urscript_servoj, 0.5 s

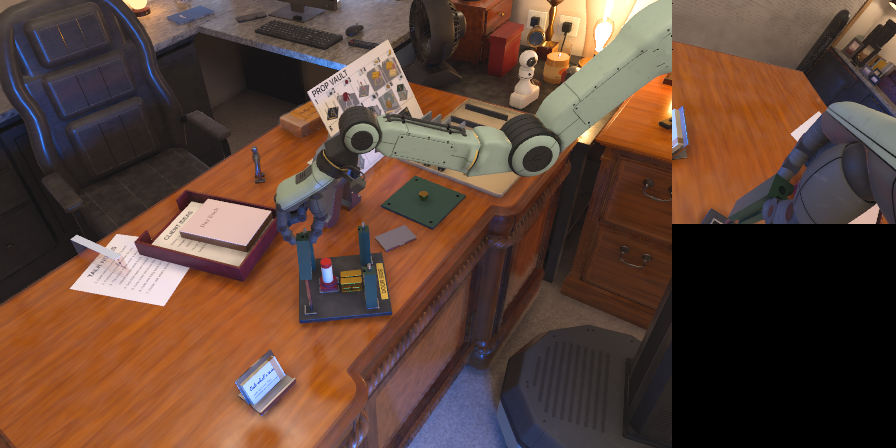R joints -30 40 71 -1 -71 4, 725 397 238, 3 5 -100, 89 45 4, 9, tips 21 37 148, 22 75 150, 8 54 76, -13 52 68. Torso joints 727. Base. Camera 272 1117 983, 35 -68 -65, -91 -40 -8
servoj([-0.5269, 0.6989, 1.2367, -0.0139, -1.2452, 0.0675])
rq_move(235)
set_thumb([0.021, 0.037, 0.148])
set_index([0.022, 0.075, 0.150])
set_middle([0.008, 0.054, 0.076])
set_ring([-0.013, 0.052, 0.068])
set_torso([0.727])
set_base([0.000, 0.000, 0.0000])

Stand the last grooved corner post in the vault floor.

servoj([-0.5436, 0.7384, 1.1407, -0.0487, -1.2359, 0.0670])
rq_move(255)
set_thumb([0.022, 0.056, 0.142])
set_index([0.024, 0.058, 0.144])
set_base([0.000, 0.000, -0.0001])
